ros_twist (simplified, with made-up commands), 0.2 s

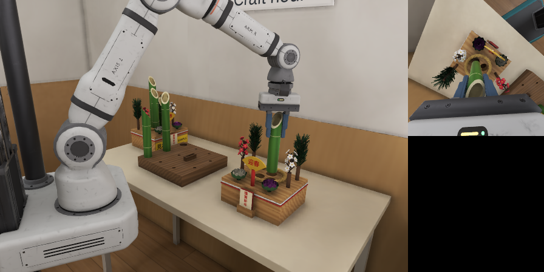R 597 -56 240, -1 0 -100, -91 42 1, 32. Base. Camera 70 -748 507, 37 87 -31, 92 -39 1

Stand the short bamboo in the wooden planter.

twist: {linear: {x: -0.004, y: -0.006, z: -0.063}, angular: {x: 0.00, y: 0.00, z: 0.00}}
gripper: {position: 0.000}
cmd_vel: {linear: {x: 0.000, y: 0.000}, angular: {z: 0.00}}
